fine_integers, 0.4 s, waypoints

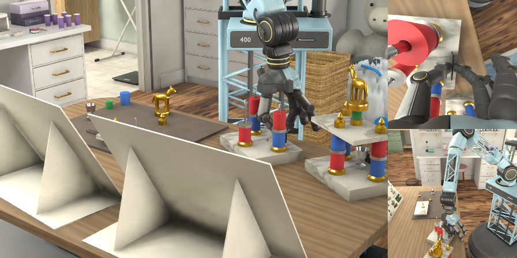R 670 53 59, -2 5 -100, -47 88 6, 0, tips 0 -12 175, 30 95 176, 0 10 178, -30 95 176. Camera 2351 1 659, -94 -10 -34, -10 99 -2
66983,5279,5860,7608,-30346,-858,0,0,-1165,17534,3034,9501,17610,0,953,17783,-3034,9549,17584

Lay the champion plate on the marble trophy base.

67103,5253,5394,7605,-30289,-1244,0,0,126,16943,3034,9539,17643,0,-1240,16679,-3034,9555,17578
